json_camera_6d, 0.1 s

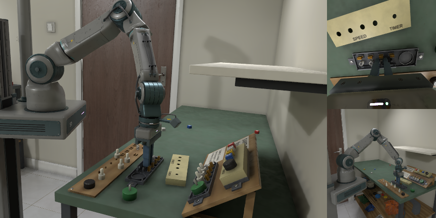R -51 170 833, -6 98 20, -31 18 -94, 11. Base. Camera 1164, 6 -98 -20
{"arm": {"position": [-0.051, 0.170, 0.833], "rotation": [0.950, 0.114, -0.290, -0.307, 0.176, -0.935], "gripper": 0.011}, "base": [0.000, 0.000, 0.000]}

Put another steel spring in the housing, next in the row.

{"arm": {"position": [-0.051, 0.171, 0.833], "rotation": [0.950, 0.114, -0.290, -0.307, 0.176, -0.935], "gripper": 0.021}, "base": [0.000, 0.000, 0.000]}
